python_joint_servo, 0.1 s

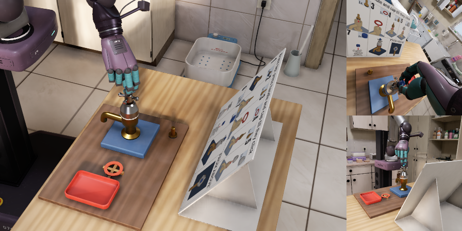R joints 18 19 -6 98 -27 32 46, 538 -242 202, -1 0 -100, 65 -76 0, 8, tips 15 35 124, 24 59 125, 6 57 124, -10 42 56, -22 41 51. Torso joints 664. Camera 860 -1102 946, -17 72 -68, 97 24 2
arm.servo_j([0.318, 0.338, -0.099, 1.710, -0.472, 0.560, 0.799])
arm.gripper.move(0.008)
arm.move_thumb(0.015, 0.035, 0.124)
arm.move_index(0.024, 0.059, 0.125)
arm.move_middle(0.006, 0.057, 0.124)
arm.move_ring(-0.010, 0.042, 0.056)
arm.move_little(-0.022, 0.041, 0.051)
torso.move(0.664)

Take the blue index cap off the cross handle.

arm.servo_j([0.322, 0.332, -0.095, 1.703, -0.463, 0.574, 0.788])
arm.gripper.move(0.000)
arm.move_thumb(0.018, 0.057, 0.115)
arm.move_index(0.022, 0.048, 0.121)
arm.move_middle(0.005, 0.050, 0.120)
